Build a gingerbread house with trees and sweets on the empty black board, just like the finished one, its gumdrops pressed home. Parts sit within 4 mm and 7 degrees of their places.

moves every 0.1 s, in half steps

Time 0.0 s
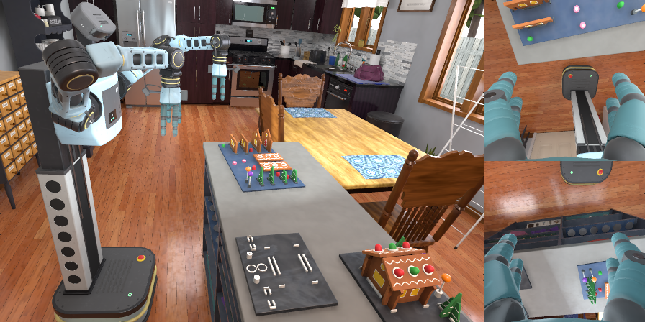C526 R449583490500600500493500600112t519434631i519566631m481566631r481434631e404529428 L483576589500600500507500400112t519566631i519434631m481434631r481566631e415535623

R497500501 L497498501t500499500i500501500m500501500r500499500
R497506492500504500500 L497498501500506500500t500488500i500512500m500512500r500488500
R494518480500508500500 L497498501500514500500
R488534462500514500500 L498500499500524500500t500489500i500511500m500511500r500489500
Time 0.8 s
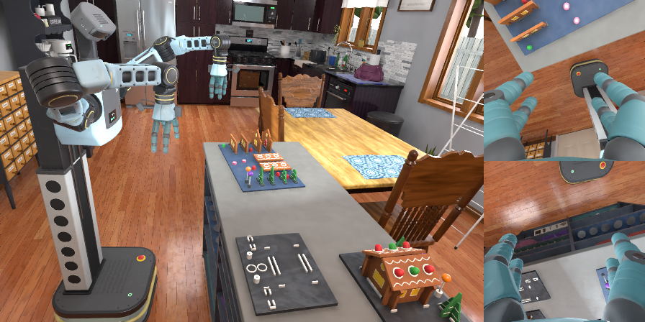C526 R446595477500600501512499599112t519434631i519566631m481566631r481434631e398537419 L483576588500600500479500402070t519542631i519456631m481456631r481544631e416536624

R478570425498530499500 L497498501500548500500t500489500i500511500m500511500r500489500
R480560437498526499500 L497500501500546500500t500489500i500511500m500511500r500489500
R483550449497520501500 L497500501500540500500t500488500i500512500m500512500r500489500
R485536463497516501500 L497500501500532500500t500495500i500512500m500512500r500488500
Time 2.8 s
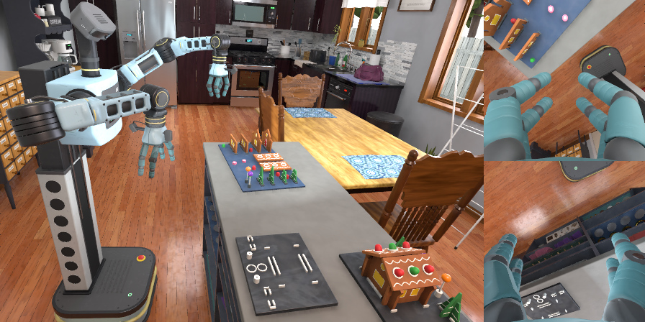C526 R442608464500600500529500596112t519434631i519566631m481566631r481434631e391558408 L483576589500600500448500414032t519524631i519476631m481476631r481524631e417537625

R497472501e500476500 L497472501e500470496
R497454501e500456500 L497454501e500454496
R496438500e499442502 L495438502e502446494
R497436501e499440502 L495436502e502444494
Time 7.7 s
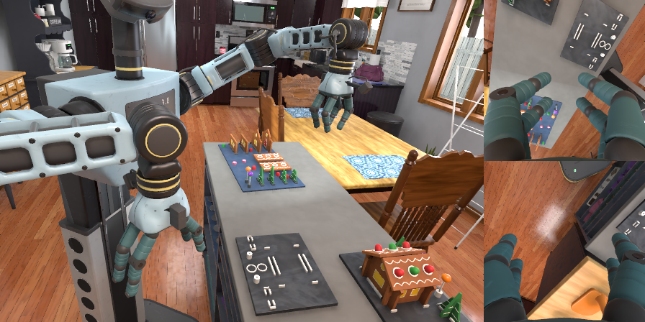C526 R475587339500600500567500574112t519434631i519566631m481566631r481434631e404537311 L565555435500600500417500445032t519524631i519476631m481476631r481524631e520516496

hold
hold
hold
hold
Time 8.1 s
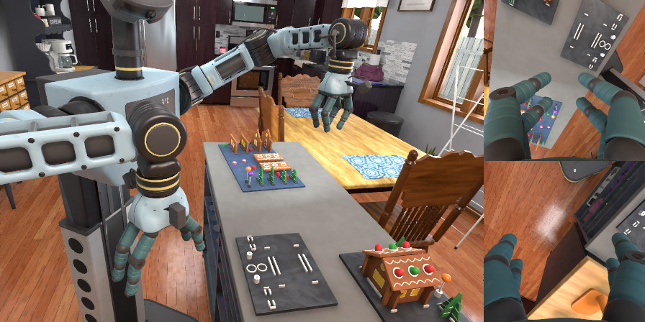C526 R475587340500600500567500574112t519434631i519566631m481566631r481434631e404537311 L564555436500600500417500445032t519524631i519476631m481476631r481524631e520516496

hold
L489512519500496500500
L479526543501490503500
L467544575502482505500
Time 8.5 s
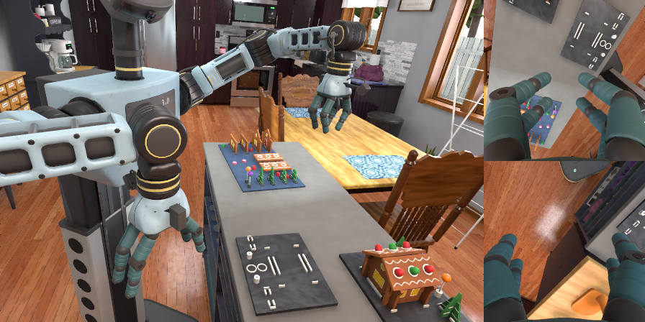C526 R475587339500600500567500574112t519434631i519566631m481566631r481434631e404537311 L563557437500600500418500443032t519524631i519476631m481476631r481524631e519516499

L458558597503478508500
L451568612503474508500
L447574617502472510500
L447574617502472510500
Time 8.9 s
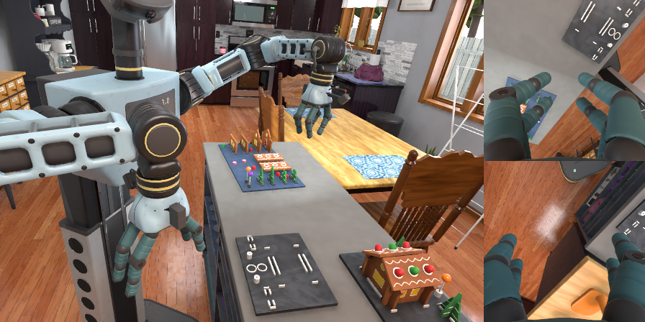C526 R475587340500600500567500574112t519434631i519566631m481566631r481434631e404537311 L556567454496600501426498432032t519524631i519476631m481476631r481524631e516522517

L445574616504472511500e455556603
L445574616504472511500e450562596
L444576618504472511500e443570591
L444576618504472511500
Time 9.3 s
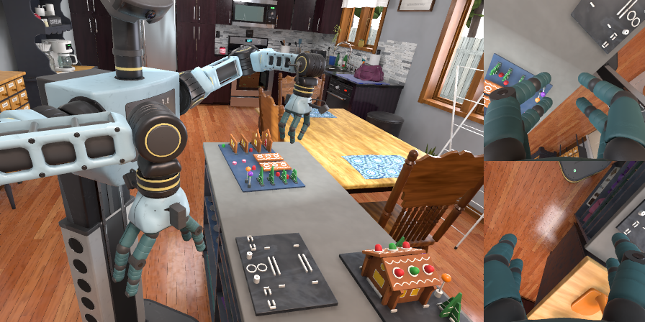C526 R475587340500600500567500574112t519434631i519566631m481566631r481434631e404537311 L548579473491600502438496421032t519524631i519476631m481476631r481524631e507532534

L445576616504472511500
L445576616506472511500
L447576617506470511500
L447576617507470509500e410596550
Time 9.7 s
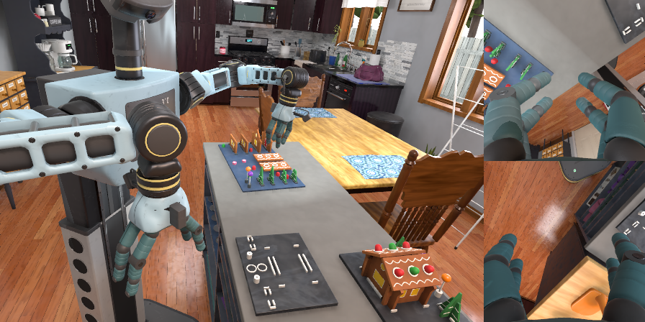C526 R475587340500600500567500574112t519434631i519566631m481566631r481434631e404537311 L539592492485599501452494413032t519524631i519476631m481476631r481524631e495549546

L447576617505472509500e402580540
L444576618507472509500e396556533
L446574620507472509500e395536526
L446574620507470509500e397514521
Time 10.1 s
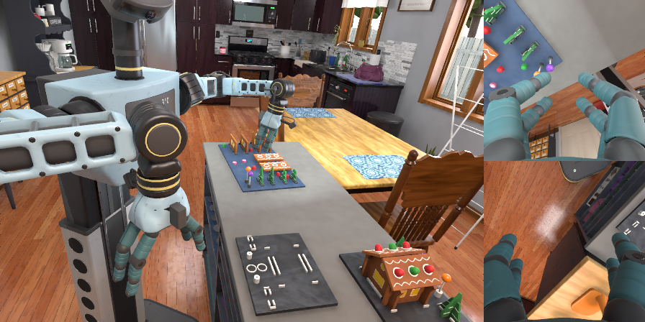C526 R475587340500600500567500574112t519434631i519566631m481566631r481434631e404537311 L531605510480598500467493406032t519524631i519476631m481476631r481524631e478560552

L446574620507470509500e404498515
L446574620507472509500e412482512
L446574620508472508500e423482506
L446574620508472508500
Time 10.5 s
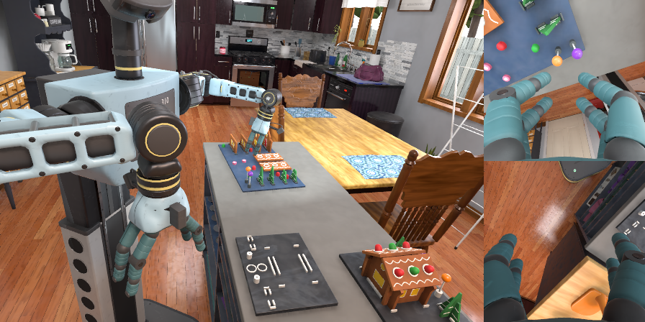C526 R475587340500600500567500574112t519434631i519566631m481566631r481434631e405537311 L522617530475597499483494402032t519524631i519476631m481476631r481524631e463559554

L446572620506472507500
L446574620505472509500
L446576620505472509500e469502497
L446576620505472509500e479506498
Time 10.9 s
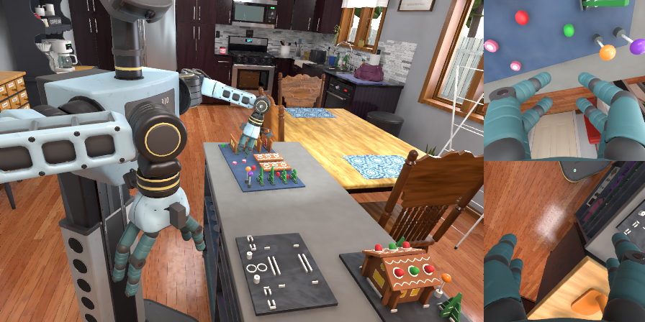C526 R475587340500600500567500574112t519434631i519566631m481566631r481434631e405537311 L514629549471595496499496400032t519524631i519476631m481476631r481524631e456558554

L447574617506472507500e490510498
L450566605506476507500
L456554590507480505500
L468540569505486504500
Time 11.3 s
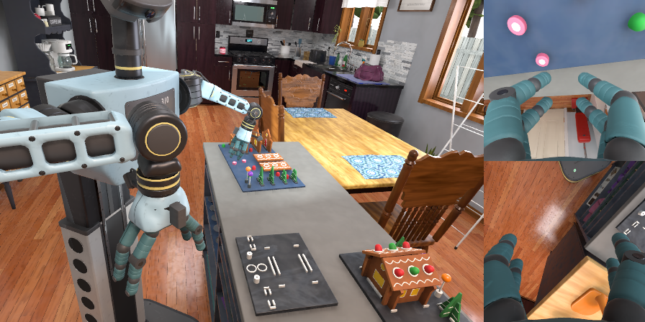C526 R475587340500600500567500574112t519434631i519566631m481566631r481434631e405537311 L506641566467594493514498401032t519524631i519476631m481476631r481524631e455560554

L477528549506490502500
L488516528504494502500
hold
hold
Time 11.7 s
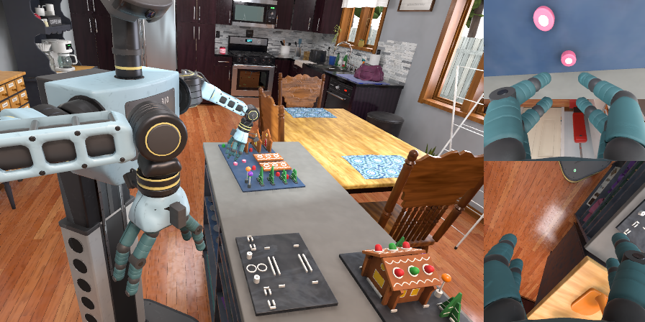C526 R475587340500600500567500574112t519434631i519566631m481566631r481434631e405537311 L503644572466594493519499402032t519524631i519476631m481476631r481524631e456560554

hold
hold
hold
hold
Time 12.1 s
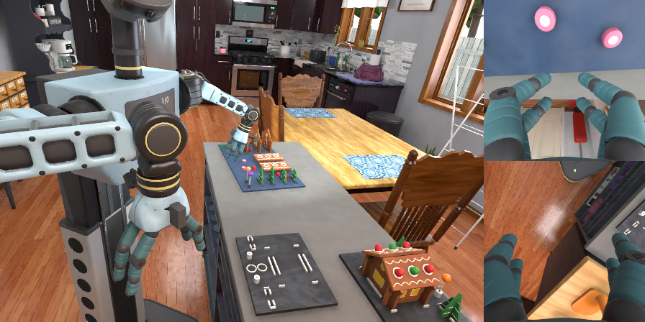C526 R475587340500600500567500574112t519434631i519566631m481566631r481434631e405537311 L503644572466594493519500402032t519524631i519476631m481476631r481524631e456560554

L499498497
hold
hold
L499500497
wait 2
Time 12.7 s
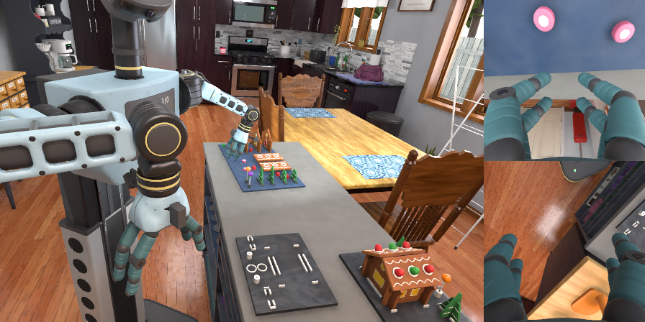C526 R475587340500600500567500574112t519434631i519566631m481566631r481434631e405537311 L503645572466594493519500402032t519524631i519476631m481476631r481524631e456560554

hold
L510498487
L524498471
L540498454e522504501
L552498442e530506500
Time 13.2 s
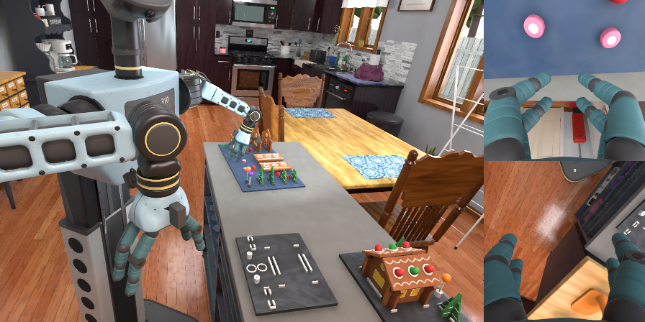C526 R475587340500600500567500574112t519434631i519566631m481566631r481434631e405537311 L506644568466594493519500402032t519524631i519476631m481476631r481524631e458560554

L553496443
L546496448
L534498462
L523498473
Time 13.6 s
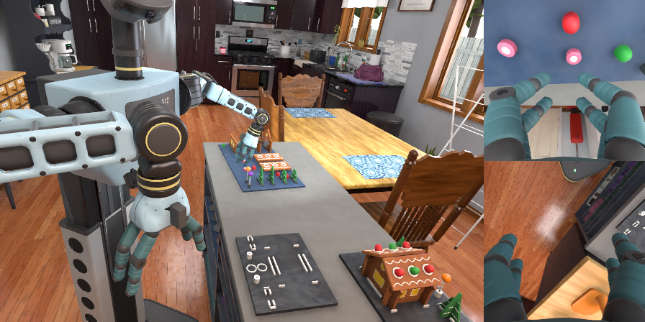C526 R475587340500600500567500574112t519434631i519566631m481566631r481434631e405537311 L514644560466594494519500402032t519524631i519476631m481476631r481524631e464560554

L513498484
hold
hold
hold
L498500499501500498500
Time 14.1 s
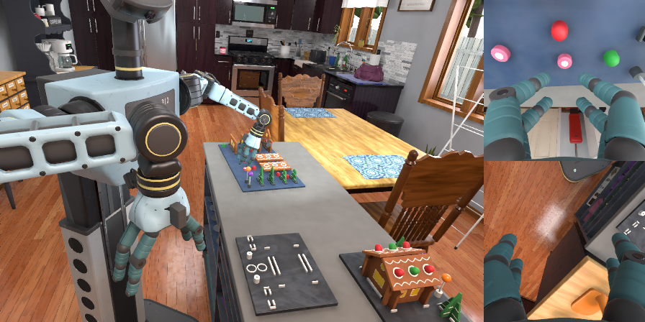C526 R475587340500600500567500574112t519434631i519566631m481566631r481434631e405537311 L516644558466594493519500402032t519524631i519476631m481476631r481524631e466560554

hold
hold
hold
L498518499
L498534499
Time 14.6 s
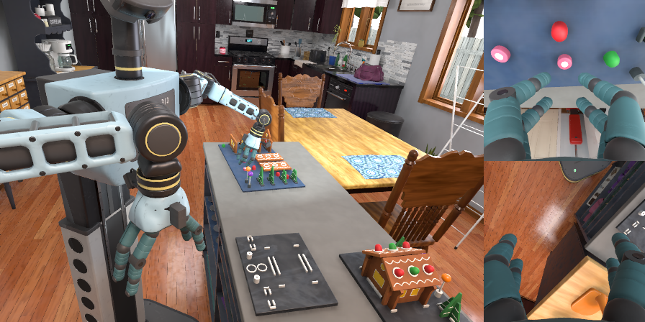C526 R475587340500600500567500574112t519434631i519566631m481566631r481434631e405537311 L516645558467594494519500402032t519524631i519476631m481476631r481524631e466560554

L498542499
L498538499
L498524499
L498512499
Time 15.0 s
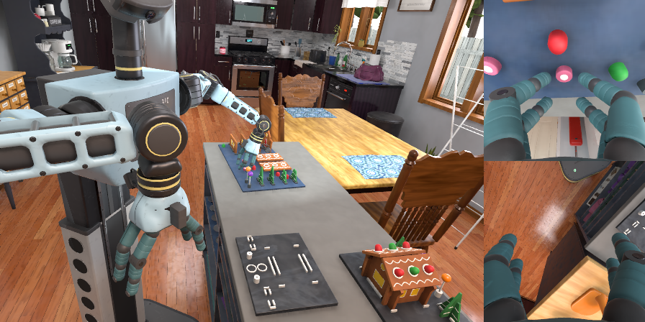C526 R475587340500600500567500574112t519434631i519566631m481566631r481434631e405537311 L516651558466594494519500402032t519524631i519476631m481476631r481524631e470560554

hold
Lt500495500i500505500m500505500r500495500
hold
Lt500495500i500505500m500505500r500495500
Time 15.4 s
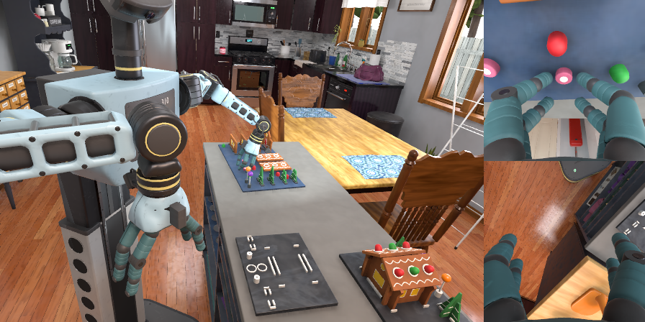C526 R475587340500600500567500574112t519434631i519566631m481566631r481434631e405537311 L516652558467594494519500402026t519521631i519479631m481479631r481521631e470560554

Lt500495500i500505500m500505500r500495500
Lt500495500i500505500m500505500r500495500
Lt500495500i500505500m500505500r500495500
Lt500497500i500502500m500505500r500495500
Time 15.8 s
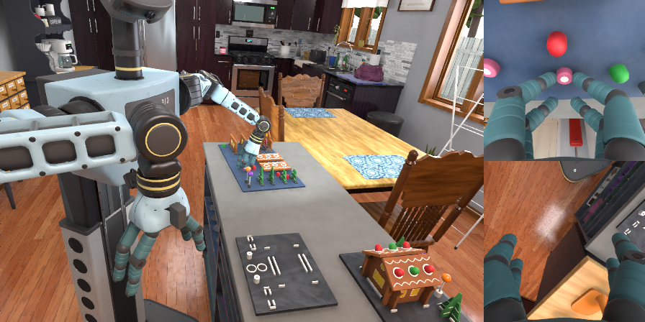C526 R475587340500600500567500574112t519434631i519566631m481566631r481434631e405537311 L517652558467594494519500402017t519516631i519483631m481485631r481516631e470560554

Lt500500499i500500499m500505500r500495500
Li500500499m500505500r500495500
Lm500505500r500495500
Lm500505500r500495500
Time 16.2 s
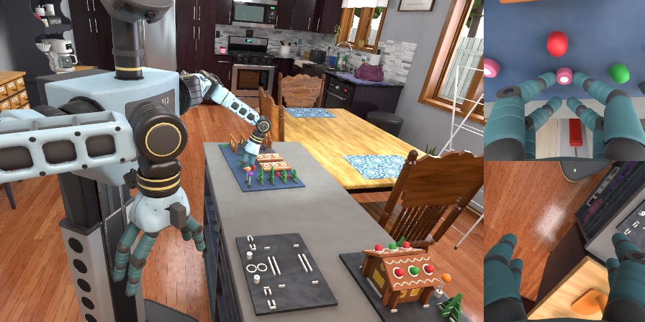C526 R475587340500600500567500574112t519434631i519566631m481566631r481434631e405537311 L516652558467594494519500402018t519517631i519483631m481490631r481510631e470560554

Lt500501500i500499500m500505500r500495500
Li500501500m500501500r500499500
Lt500496499i500506498m500505497r500495497
Lt500492497i500512496m500511494r500489494
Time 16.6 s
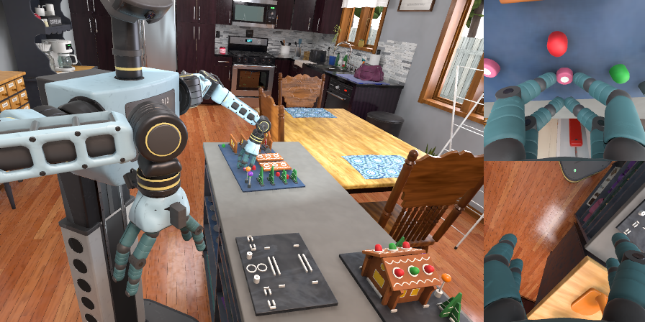C526 R475587340500600500567500574112t519434631i519566631m481566631r481434631e405537311 L516652558467594494519500402017t519517631i519484631m481493631r481507631e470560554

Lt500490497i500515495m500514493r500486493
hold
Li500513495m500512494r500488494
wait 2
L498482499
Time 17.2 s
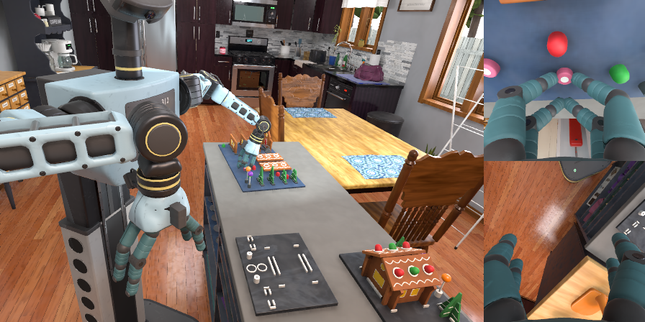C526 R475587340500600500567500574112t519434631i519566631m481566631r481434631e405537311 L517652558467594494519500402014t519515630i519485630m481494630r481506630e470560554

L498462499
L498428499
L496402498e457496503
L497380488e455494502
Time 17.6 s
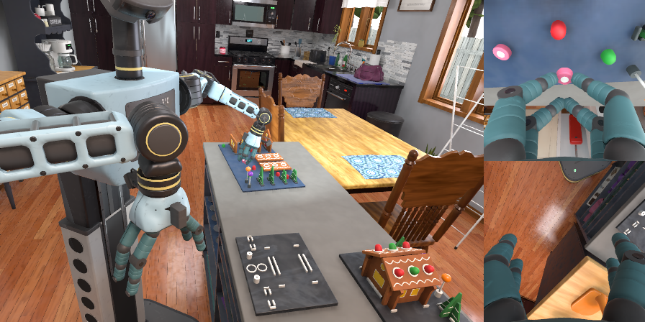C526 R475587340500600500567500574112t519434631i519566631m481566631r481434631e405537311 L517640557467594494518500402014t519515630i519485630m481494630r481506630e465559554

L498376469e462496501
L501402433e480498500
L503440399
L503476373
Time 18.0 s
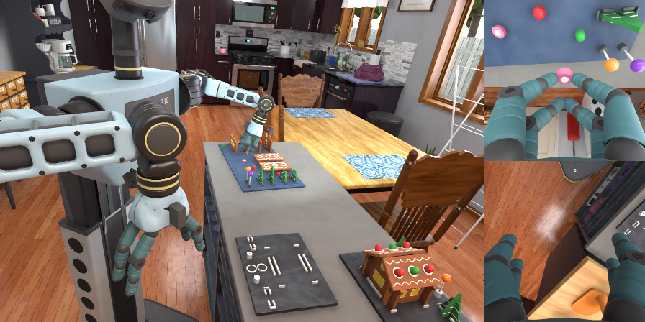C526 R475587340500600500567500574112t519434631i519566631m481566631r481434631e405537311 L517626546467594494518501402014t519515630i519485630m481494630r481506630e460559554

L504500360
L504512356e546498498
L505516354e558500497
L505518354e569502493
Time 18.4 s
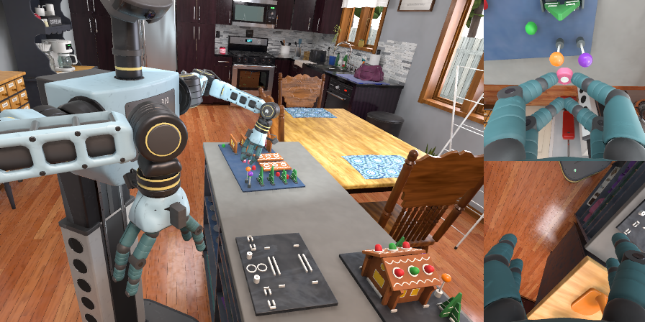C526 R475587340500600500567500574112t519434631i519566631m481566631r481434631e405537311 L519627523467594495518501402014t519515630i519485630m481494630r481506630e467558554

L503518353
L503518353
L503518353
L503518353
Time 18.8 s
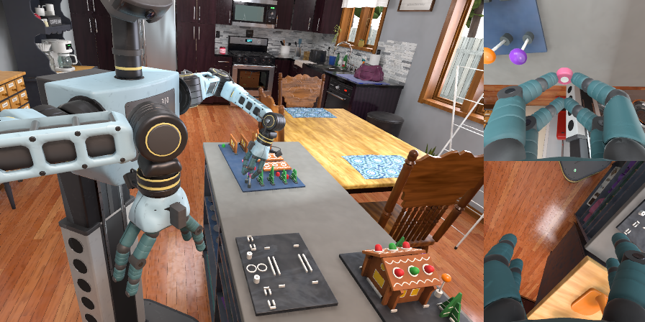C526 R475587340500600500567500574112t519434631i519566631m481566631r481434631e405537311 L520631499466594495518501402014t519515630i519485630m481494630r481506630e482556552

L505518354
L503518353
L503518353
L503518353
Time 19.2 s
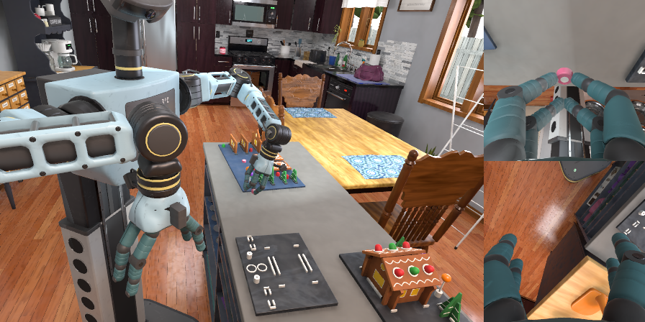C526 R475587340500600500567500574112t519434631i519566631m481566631r481434631e405537311 L521634476466594495518501402014t519515630i519485630m481494630r481506630e502553542

L503518353e611492396
L503520353e600492386
L505518354
L504518356
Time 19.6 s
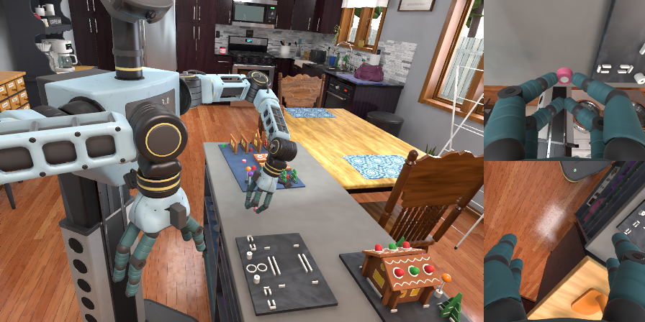C526 R475587340500600500567500574112t519434631i519566631m481566631r481434631e404537311 L522637452466594495518501402014t519515630i519485630m481494630r481506630e519552524

L504518356
L503518353
L503518353
L503518353
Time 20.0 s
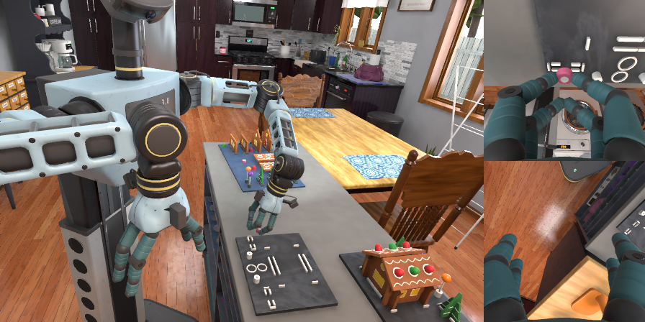C526 R475587340500600500567500574112t519434631i519566631m481566631r481434631e404537311 L523640429466594495518501402014t519515630i519485630m481494630r481506630e529555502

L503520357
L503520373e502524379
L502522394
L501526428
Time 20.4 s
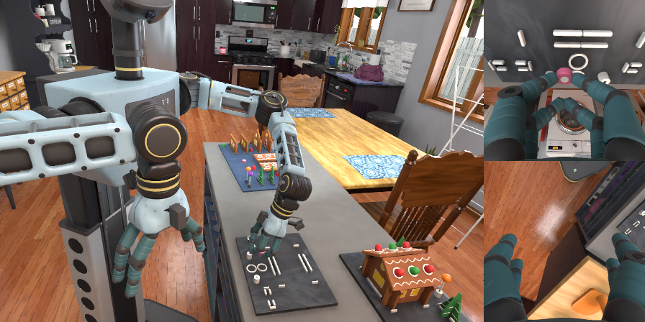C526 R475587339500600500567500574112t519434631i519566631m481566631r481434631e404537311 L524644408466594495518501402014t519515630i519485630m481494630r481506630e530560482

L500528459
hold
L500510496
hold
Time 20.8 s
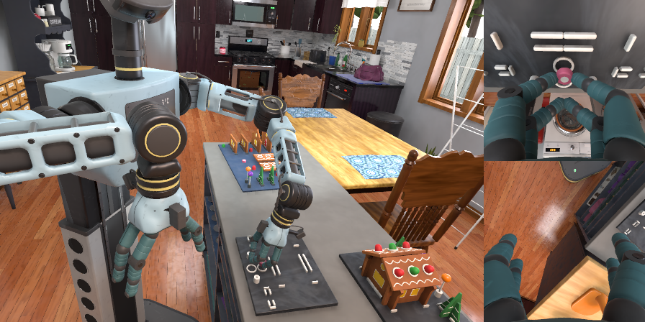C526 R475587340500600500567500574112t519434631i519566631m481566631r481434631e404537311 L524647405466594494519500402014t519515630i519485630m481494630r481506630e529563476

hold
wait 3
L500500504
L499500506
hold
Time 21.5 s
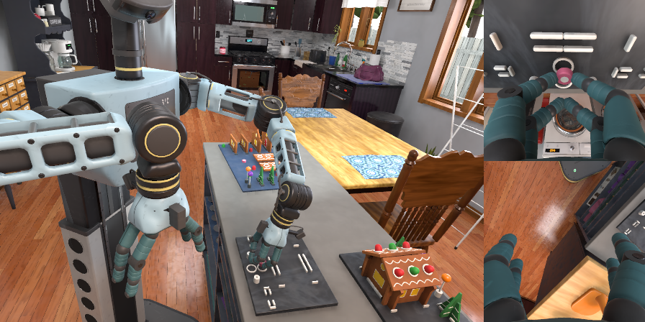C526 R475587340500600500567500574112t519434631i519566631m481566631r481434631e404537311 L525647405467594494519500402014t519515630i519485630m481494630r481506630e529563476

hold
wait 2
L498500504
L498504504
L498508504
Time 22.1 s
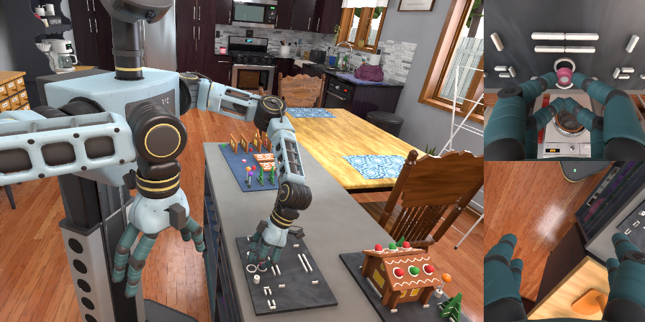C526 R475587340500600500567500574112t519434631i519566631m481566631r481434631e404537311 L524648405467594494519500402014t519515630i519485630m481494630r481506630e529563477

L498510504
L499512502
L497514501
L497514501
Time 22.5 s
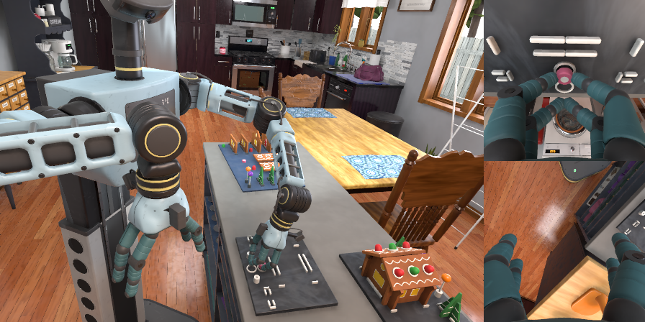C526 R475587340500600500567500574112t519434631i519566631m481566631r481434631e404537311 L524650405466594494519500402014t519515630i519485630m481494630r481506630e529564476

L499512502
L498508504
hold
L498498504
hold
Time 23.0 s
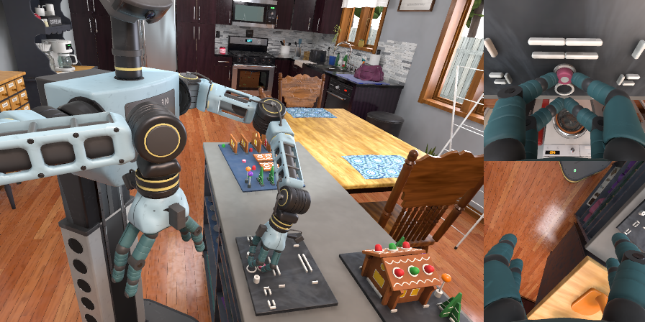C526 R475587340500600500567500574112t519434631i519566631m481566631r481434631e404537311 L524651405467594494519500402014t519515630i519485630m481494630r481506630e529565476

hold
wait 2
L499500502
Lt500495498i500509497m500508496r500492496
L499498502t500499499i500502499m500502499r500498499
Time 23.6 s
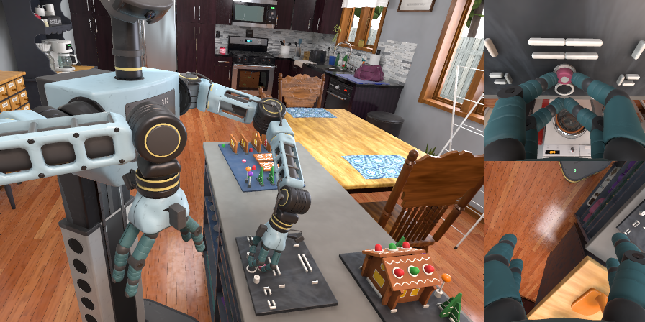C526 R475587340500600500567500574112t519434631i519566631m481566631r481434631e404537311 L524651405467594494519500402015t519516630i519485630m481494630r481506630e529565476

Lt500502500i500498500m500498500r500502500
Lt500503500i500496500m500496500r500504500
Lt500506500i500494500m500491500r500509500
Lt500508500i500492500m500486500r500513500
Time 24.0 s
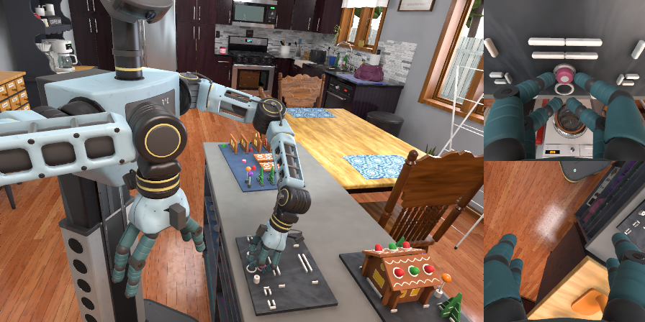C526 R475587340500600500567500574112t519434631i519566631m481566631r481434631e404537311 L524651405467594494519500402024t519521630i519480631m481488630r481512630e529565476

Lt500503501i500496501m500488501r500512501
hold
hold
Lm500498500r500502500
hold
